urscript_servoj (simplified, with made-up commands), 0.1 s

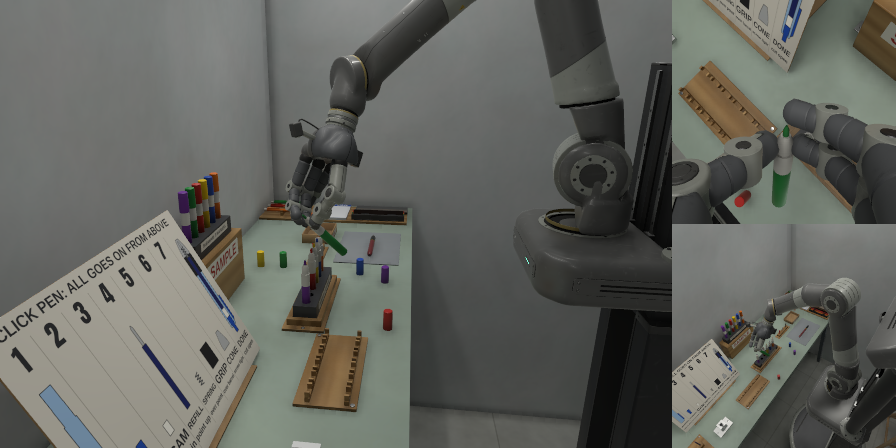R joints 12 10 3 120 24 53 0, 552 44 227, 24 42 -88, 67 -72 -16, 8, tips 0 -16 175, 30 8 175, 0 15 178, -30 95 176. Torso joints 777. Base. Camera 365 950 522, 15 -94 -32, -99 -15 -1
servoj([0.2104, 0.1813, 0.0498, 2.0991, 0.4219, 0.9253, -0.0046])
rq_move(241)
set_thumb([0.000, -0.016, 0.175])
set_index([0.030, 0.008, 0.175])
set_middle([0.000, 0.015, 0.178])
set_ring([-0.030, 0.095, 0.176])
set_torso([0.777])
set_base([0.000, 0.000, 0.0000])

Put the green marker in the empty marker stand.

servoj([0.3428, 0.2230, 0.0702, 2.1452, 0.6012, 1.0084, -0.4194])
rq_move(255)
set_thumb([0.000, -0.007, 0.172])
set_index([0.030, 0.007, 0.175])
set_middle([0.000, 0.003, 0.174])
set_ring([-0.030, 0.094, 0.176])
set_base([0.000, 0.000, -0.0004])
